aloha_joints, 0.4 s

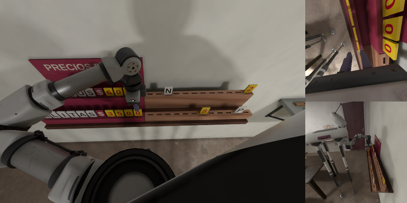R joints -54 97 73 136 73 96 28, 548 -83 1002, -1 -1 -100, 93 -37 0, 26. Torso joints 641. Base. Head -23 52. Camera 239 -29 1425, 56 -24 -79, -39 -92 0
[-0.945, 1.690, 1.277, 2.371, 1.269, 1.681, 0.484, 0.24, 0.641, 0.000, 0.000, 0.000, -0.400, 0.911]

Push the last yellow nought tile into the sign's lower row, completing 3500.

[-0.904, 1.784, 1.089, 2.440, 1.055, 1.697, 0.322, 0.24, 0.641, 0.000, 0.000, 0.000, -0.398, 0.911]
